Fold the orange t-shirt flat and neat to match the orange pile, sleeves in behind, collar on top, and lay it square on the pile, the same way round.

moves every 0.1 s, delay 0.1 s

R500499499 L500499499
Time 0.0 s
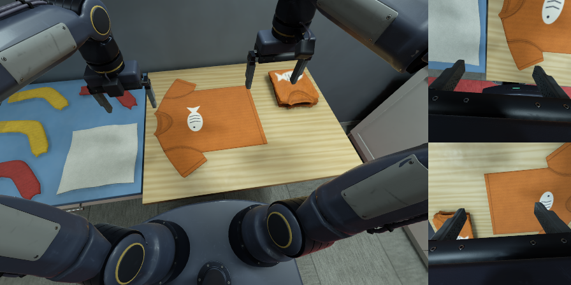C560 R537589345500600500401500484110e574533276 L443603336500600500599500516110e423533261

R500501500500499500500 L500500500500501500500
R500503502500498500497 L500502501500502500497
R501506505500496500500 L500505504500504500500
R501510508500493500496 L500508508500507500496
R501515512500490500500 L500512511500510500500
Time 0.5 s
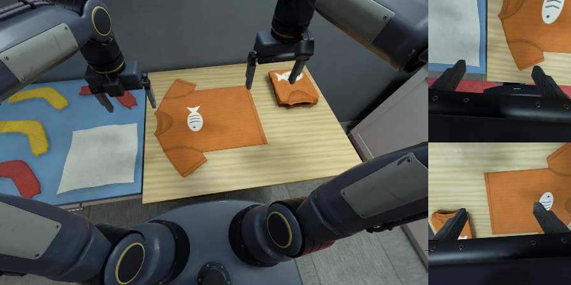C560 R537590347500600500402500481107e574533277 L443604337500600500599500513107e423533262

R501519516500487500495 L499515514500513500495
R501521518500485500500 L499517516501515500500
R501523520501484500495 L500519518501516500495
R501525522501483500500 L500520519500517500500
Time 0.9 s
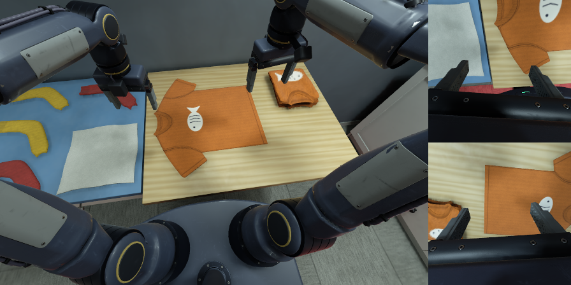C560 R537598353500600499407500464098e572534284 L443610343500600500600500495098e424534269

R501527523500482500495 L499521521500518500495
R501528524500482500500 L499521522500518500500
R501527523501482500494 L500521521501518500495
R502527523501481500500 L500522520501519500500
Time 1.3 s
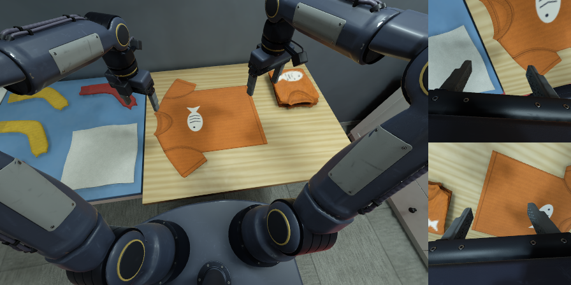C560 R537609363500600499418500442088e571537293 L443619351500600499596500471088e424538279

R501526523501481500495 L499522520501519500494
R501527524500482500500 L499521521500518500500
R501527523500482500495 L500521521500518500495
R501527523501482500500 L499521521500518500500
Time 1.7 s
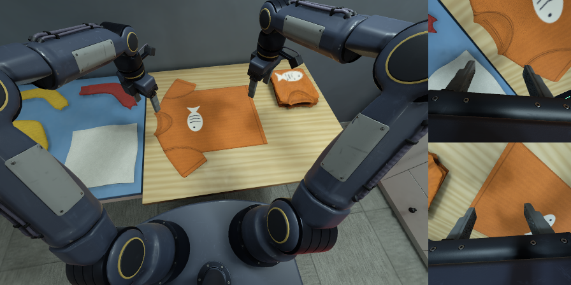C560 R538620373500600500437500422077e570542304 L442628360500600500584500446077e424543289

R501527523501481500495 L499522521501519500495
R501527523501482500500 L500521521501518500500
R502527524500482500495 L499522521501518500495
R501527524500482500500 L499522521500518500500
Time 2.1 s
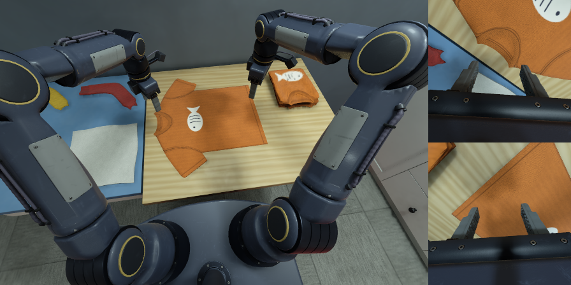C560 R538632383500600500460500409067e569550315 L442637369500600500567500426067e424550298

R501527524501482500495 L499522521500519500495
R501527523501482500500 L499521521500519500500
R501525522501482500496 L500520520501517500496
R501525521500483500500 L500520519501516500500
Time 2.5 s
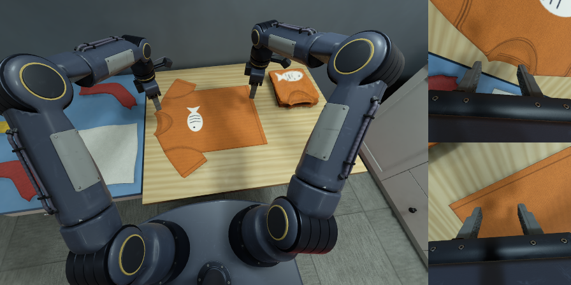C560 R539643393500600500484500401057e568559324 L442646378500600499545499411057e424559307

R501523519500485500500 L499518517501515500500
R501519516501487500500 L499514514501513500500
R501515513501489500497 L500512512500511500497
R501511510501492500500 L500509509500508500500
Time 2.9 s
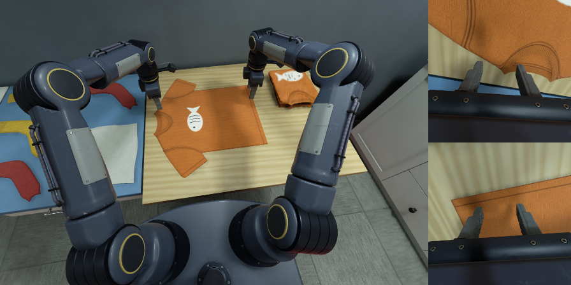C560 R539653401500600500507499400053e567569332 L441654386500600500525500403053e424568314

R500507507500495500500 L500506505500506500500
R500503503500497500500 L500502502
hold
hold
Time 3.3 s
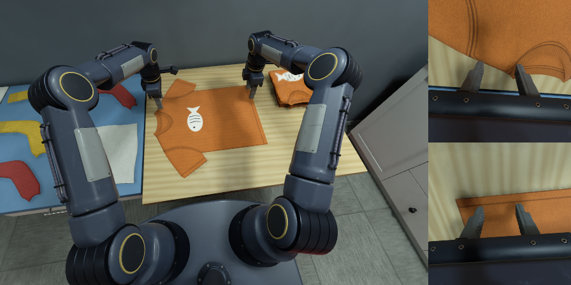C560 R539657404500600500516500401050e566573335 L441657389500600499516499401050e425572317

hold
hold
hold
R500498498 L499499498
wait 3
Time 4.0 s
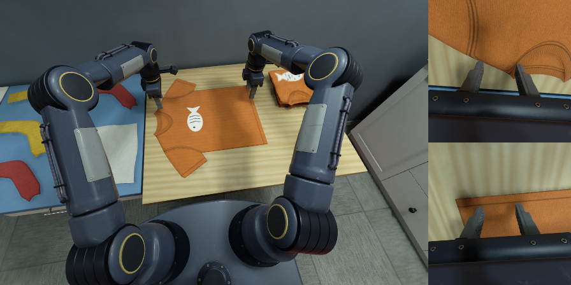C560 R539657404500600500516500401050e566573335 L441657389500600500516500401050e425571317

R499501499 L500501499
R499503499 L500503499
R500506499 L500506499
R500508499 L501507499
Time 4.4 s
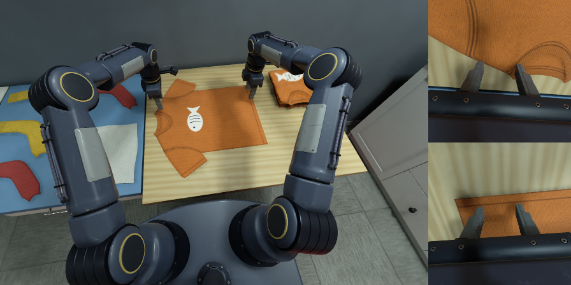C560 R539658404500600500516500401050e566573335 L441658389500600500516500401050e425572317

R500509499 L501508499
R500509499 L501509499
R500508499 L501509499
R500507499 L501508499
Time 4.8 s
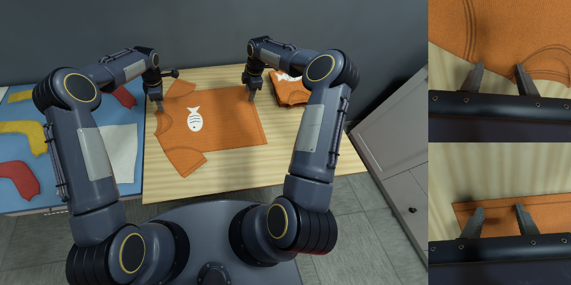C560 R539662404500600500516500401050e566575336 L442662389500600500516500401050e425573318

R500506499 L500506499
R500505499 L500505499
hold
hold
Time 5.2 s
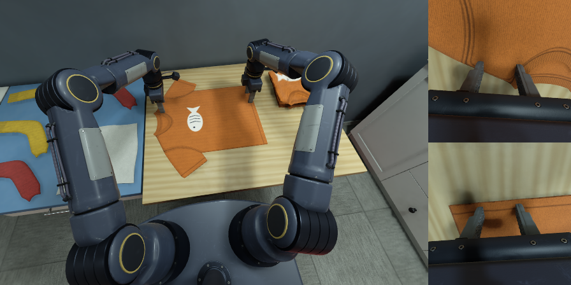C560 R539664404500600500516500401050e566576336 L442664389500600500516500401050e425575319

R500502499500500500493 L500502499500500500493
hold
hold
R500502499500500500504
hold
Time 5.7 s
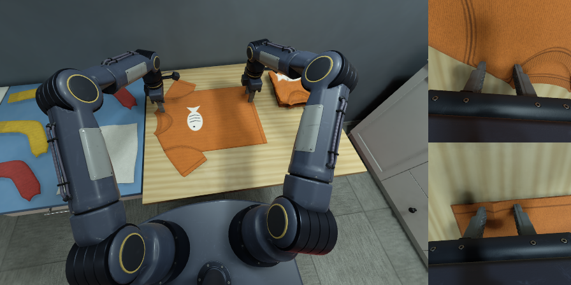C560 R539664405500600500515500401043e566576337 L442664389500600500516500401044e425575319

hold
R500502499500500500495 L500501499500500500496
hold
hold
hold
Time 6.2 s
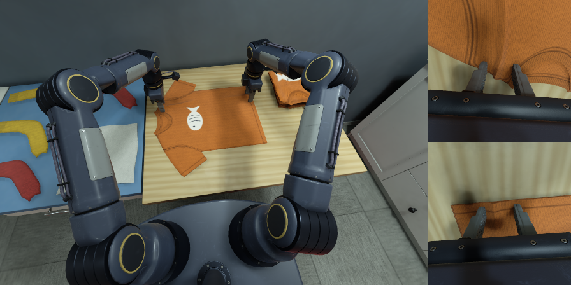C560 R539664405500600500515500401043e566576337 L442664389500600500516500401040e425575319

R500502498500500500494 L500502499501500500494
hold
hold
hold
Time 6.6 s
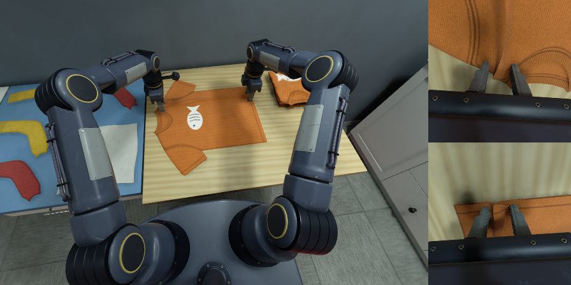C560 R539664405500600501515501401033e566576336 L442664389500600500516500401034e425574319

R500502499499500500496 L500502499500500500495
hold
hold
hold
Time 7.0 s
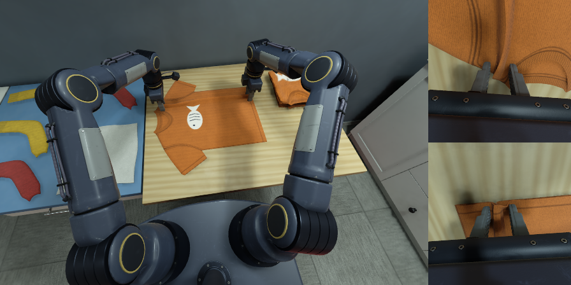C560 R539664405500600500515500401029e566576337 L442664389500600500516500401029e425574319

R500502499500500500494 L500501499500501500494
hold
L500502499500500500500
R500502498
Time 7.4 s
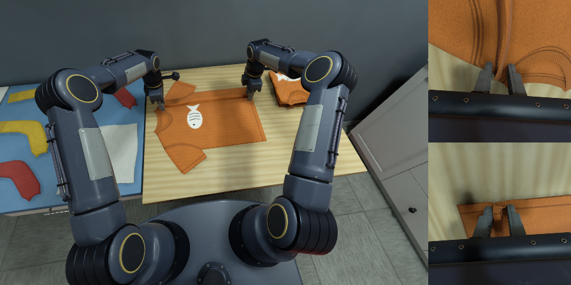C560 R539664405500600500515500401023e566576337 L442664389500600500516500401023e425575319

R500502498500499500495 L500501499500500500496
hold
R500502499500500500500
hold
R500502498500500500495 L500502499500500500494
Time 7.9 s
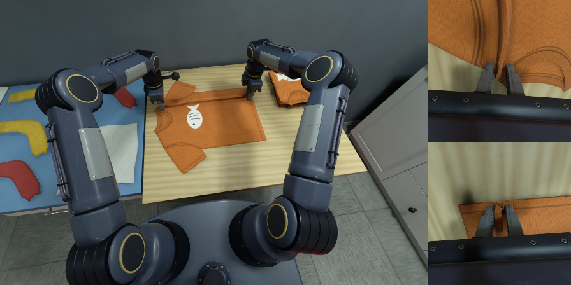C560 R539664405500600500516500401019e566576337 L442664389500600500516500401020e425575319

hold
hold
hold
R500502499500500500495 L500501499500500500496
